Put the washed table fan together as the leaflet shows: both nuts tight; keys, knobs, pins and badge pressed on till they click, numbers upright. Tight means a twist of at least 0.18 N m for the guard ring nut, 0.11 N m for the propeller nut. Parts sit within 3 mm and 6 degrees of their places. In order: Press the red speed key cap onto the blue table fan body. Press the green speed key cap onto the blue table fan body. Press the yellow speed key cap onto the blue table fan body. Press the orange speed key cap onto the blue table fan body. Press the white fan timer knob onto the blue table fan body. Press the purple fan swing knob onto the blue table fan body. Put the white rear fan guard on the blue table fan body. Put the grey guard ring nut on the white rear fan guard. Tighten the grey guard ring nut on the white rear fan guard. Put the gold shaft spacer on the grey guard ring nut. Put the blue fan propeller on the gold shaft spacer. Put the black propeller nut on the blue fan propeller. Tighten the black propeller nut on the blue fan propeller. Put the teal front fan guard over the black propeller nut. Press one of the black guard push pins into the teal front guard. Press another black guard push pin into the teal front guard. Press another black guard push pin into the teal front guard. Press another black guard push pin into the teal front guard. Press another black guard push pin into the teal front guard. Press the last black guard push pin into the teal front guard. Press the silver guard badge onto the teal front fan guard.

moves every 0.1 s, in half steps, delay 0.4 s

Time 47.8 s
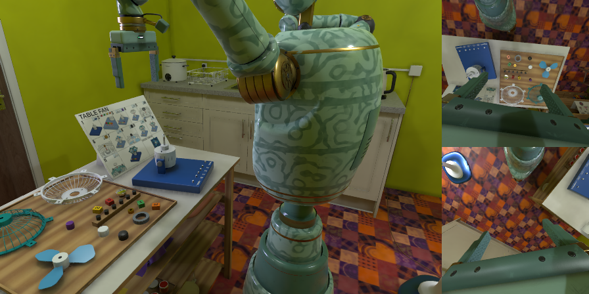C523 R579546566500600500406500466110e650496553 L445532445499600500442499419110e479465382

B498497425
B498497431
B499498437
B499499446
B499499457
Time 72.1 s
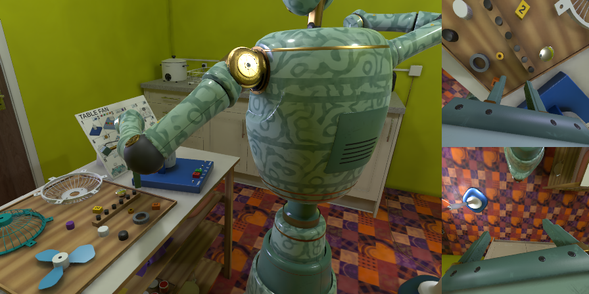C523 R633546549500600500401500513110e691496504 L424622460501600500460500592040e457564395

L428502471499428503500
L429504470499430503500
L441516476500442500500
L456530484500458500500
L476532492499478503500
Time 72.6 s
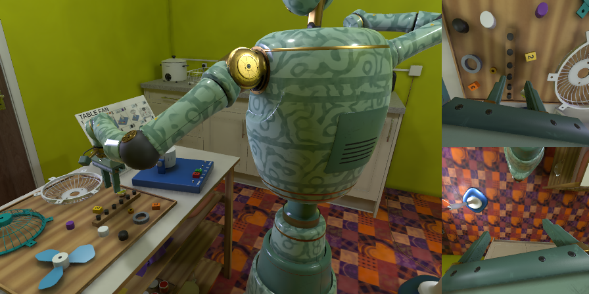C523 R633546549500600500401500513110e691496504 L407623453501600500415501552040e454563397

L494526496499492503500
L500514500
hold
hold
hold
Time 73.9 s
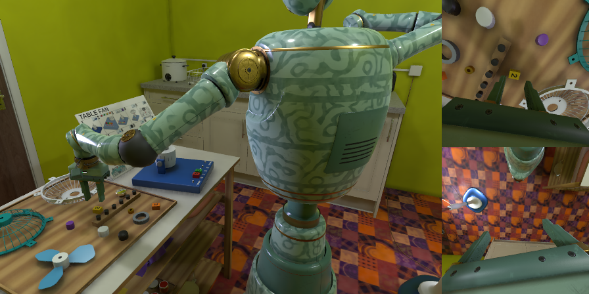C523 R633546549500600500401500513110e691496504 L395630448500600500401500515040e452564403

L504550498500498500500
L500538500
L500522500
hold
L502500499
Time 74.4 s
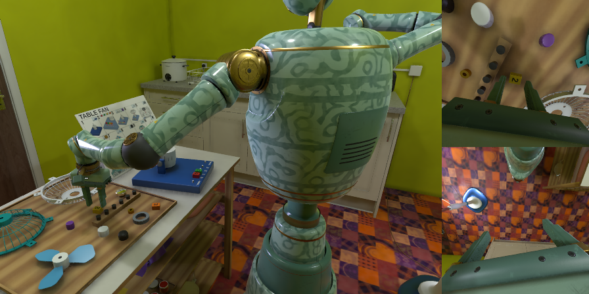C523 R633546549500600500401500513110e691496504 L396637448500600500401500514040e453568406

L502500499500500500460
hold
hold
hold
hold
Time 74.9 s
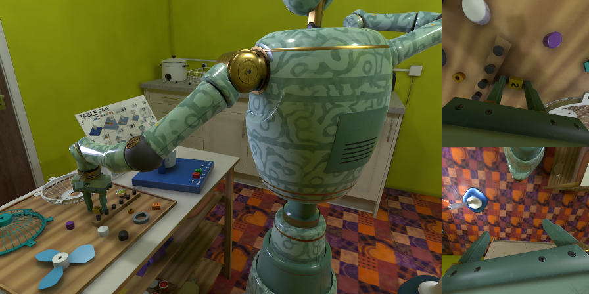C523 R633546549500600500401500513110e691496504 L396640448500600500401500514040e453569407

hold
L500476500
L503452501
L517432507e496474470
L538430517e499474467
L564448533499502498500e504480471
L586474547e507492479
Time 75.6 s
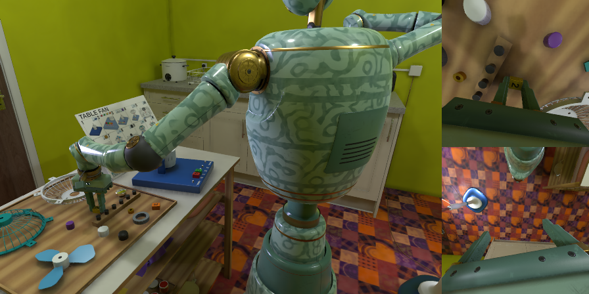C523 R633546549500600500401500513110e691496504 L396639448500600500401500514026e453568406

L595488551501504497500e508498485
L597490552e504500491
L597488552501502497500e500498500
L599490551501502497500e496500506
L597488552e492500515
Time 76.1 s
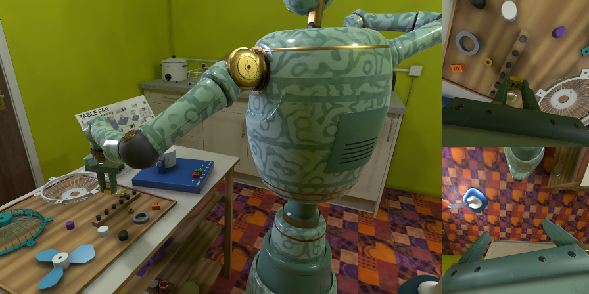C523 R633546549500600500401500513110e691496504 L411625456499600500401499515026e454563397

L597488555501502497500e487506524
L596488557e487512538
L595490560501504497500e490524547
L590488564e495534561
L585488572500502500500e497542575
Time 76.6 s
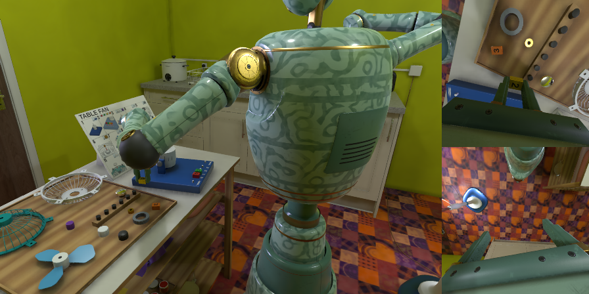C523 R633546549500600500401500513110e691496504 L436622469499600500401499517026e453563400

L579488577500502500500e502542589
L574488581e507540595
L572488585502504499500e513536601
L567490585e517532601
L556506572e526530583
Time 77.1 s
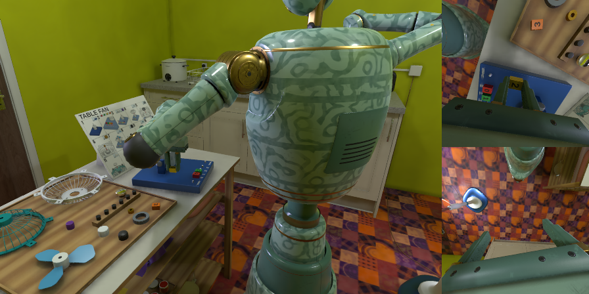C523 R633546548500600501401500513110e691496504 L458619484500600500402500519026e451570413

L544520556e532530560
L524526530502502499500
L509524509
L499514498
hold
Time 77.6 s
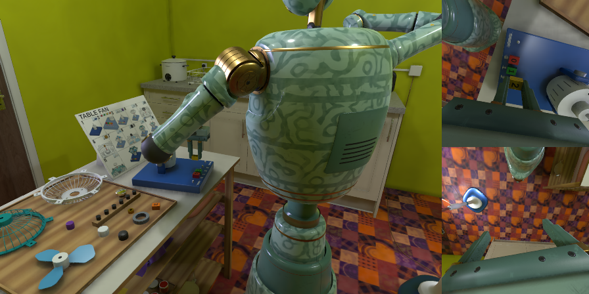C523 R633546549500600500401500513110e691496504 L476618506499600500402500521026e455579438

hold
hold
L501518502
L500536504500498500500
L502538504
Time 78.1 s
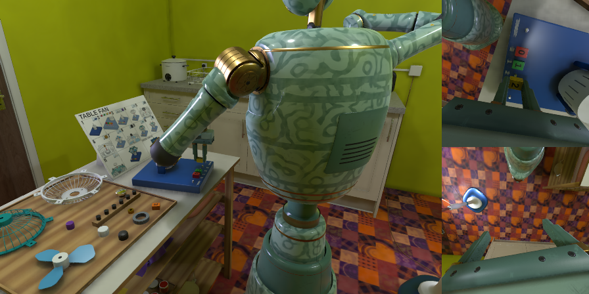C523 R633546549500600500401500513110e691496504 L479623510500600500402500522026e460583441

L501530502
L500526500
L499524498
L499522498e515512495
L500520500
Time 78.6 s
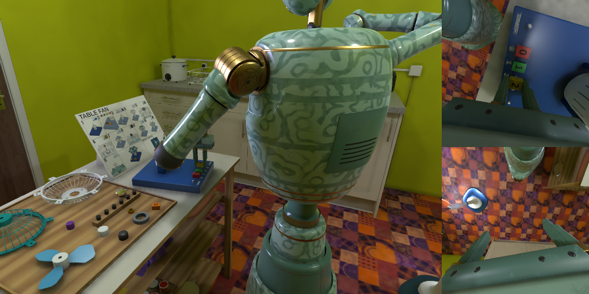C523 R633546549500600500401500513110e691496504 L479629510500600500402500521026e462585441

L500520500
hold
hold
L500506500
L500496500
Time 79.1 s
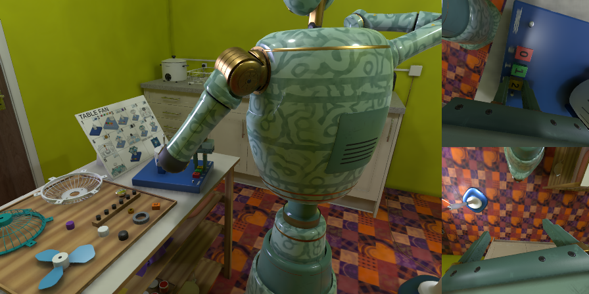C523 R634546548500600501401499513110e691496504 L479633510499600500402499521026e465587440

L500492500
hold
L501490502
hold
L501492502
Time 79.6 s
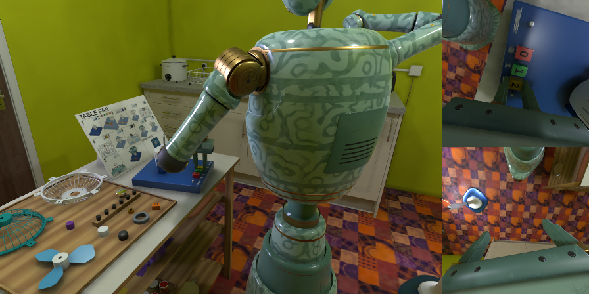C523 R633546549500600500401500513110e691496504 L479633510500600500402500521026e465587440

L500496500
hold
hold
L500500500
hold
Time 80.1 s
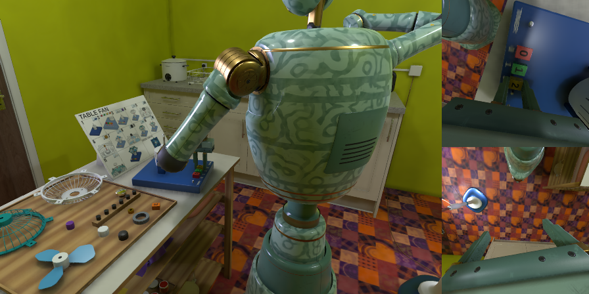C523 R633546548500600501401500513110e691496504 L479632510500600500402500521026e465587440

L500494500
L500468500
L500444500
L499450498
L501472497
L499488498
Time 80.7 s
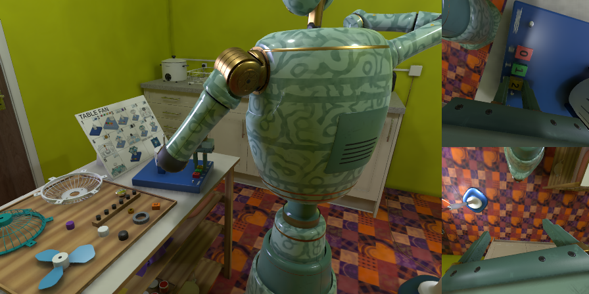C523 R633546549500600500401500513110e691496504 L479632510500600500402500521026e464586440

L500496500
hold
hold
L502518499e516514496
L502536499e527522491
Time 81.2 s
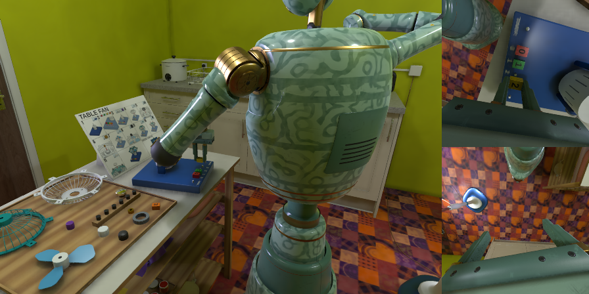C523 R633546549500600500401500513110e691496504 L479623510500600500402500521026e460583442

L502538499
L500532500
L500528500
L500524500
L500522500
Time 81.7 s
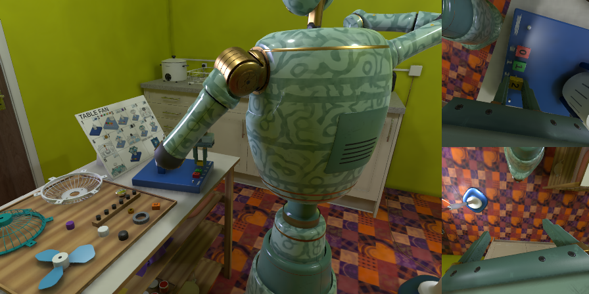C523 R633546549500600500401500513110e691496504 L479628510500600500402500521026e463586441

L500522500
hold
hold
hold
hold
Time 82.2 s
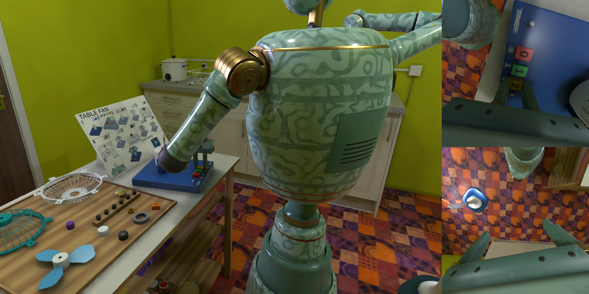C523 R634546548500600501401499513110e691496504 L479633510499600500402499521026e466587440

L500508500
L500496500
L501492502
L501490502
hold
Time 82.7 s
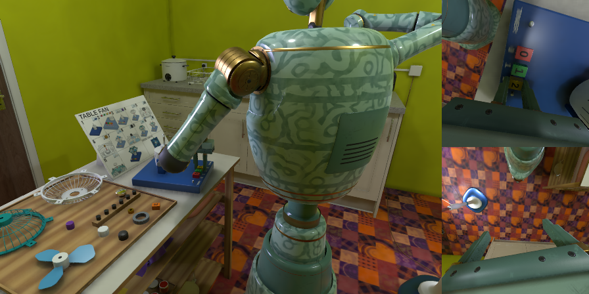C523 R634546548500600501401500513110e691496504 L479633510500600500402499521026e465587440

hold
L501492502
L501494502
hold
hold
L501494502500500500511
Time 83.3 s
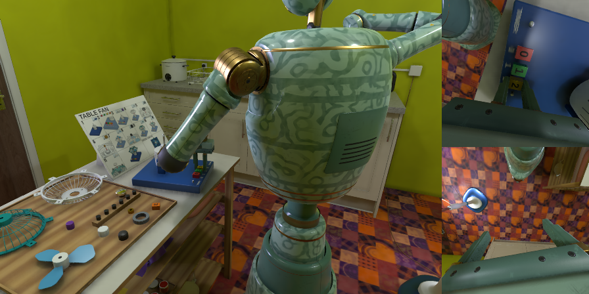C523 R633546549500600501401500513110e691496504 L479633510500600500402500521026e465587440

hold
L500496500
hold
L501498497
L501478497e497498504
L498458496500500500503
L488446481500498500500
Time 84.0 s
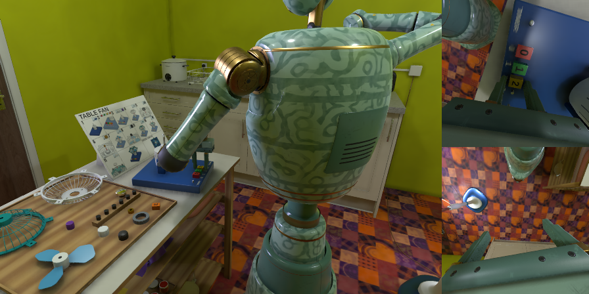C523 R633546549500600500401500513110e691496504 L479633511500600500402500521037e465587440

L477444462500494500500
L462466436498490501500
L450490418497488499500e472470413
L446504411499486498500e485470398
L446506411500486500500e487462397
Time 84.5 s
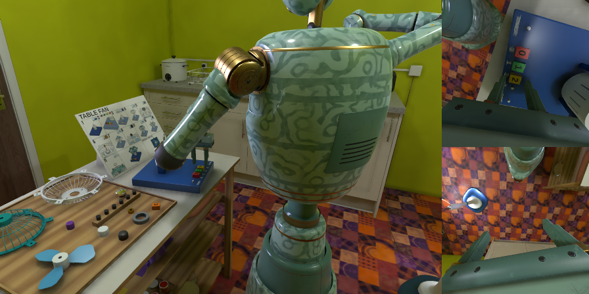C523 R633546549500600500401500513110e691496504 L477624508500600501402500520040e459582438

L446506411498486501500e488452401
L446504411498486501500e494444403
L445504409500486500500e502440405
L445506409498484501500e511444410
L446506411498484501500e526458418
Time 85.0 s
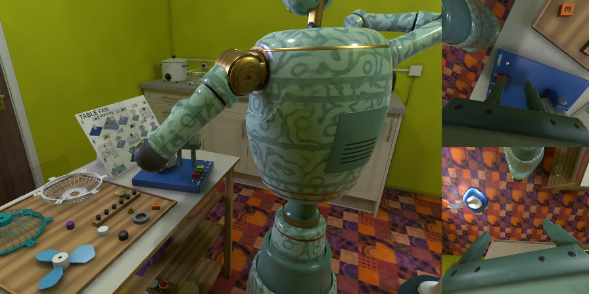C523 R633546549500600500401500513110e691496504 L464621486500600501400500509040e454572412

L448506414498486501500e541476426
L456520426498488501500
L467536443498492501500
L482536469498496501500
L496524491
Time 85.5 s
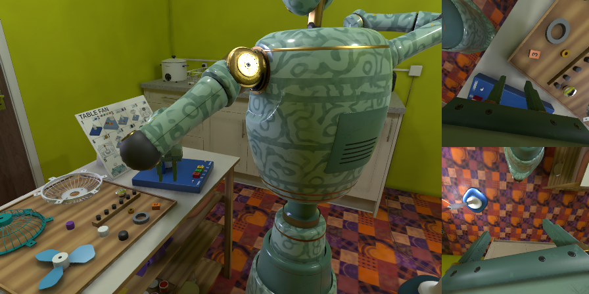C523 R633546549500600500401500513110e691496504 L451622465500600501400500496040e456561393

L500512500
hold
hold
hold
L499524498
